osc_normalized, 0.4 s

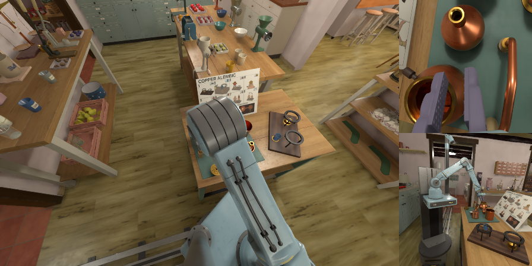R 335 463 910, 62 -9 -78, -14 -99 1, 21. Camera -12 234 1548, 37 38 -84, 72 -70 0

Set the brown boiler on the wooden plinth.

[-0.148, 0.132, -0.047, 0.005, -0.015, 0.149, 0.46]
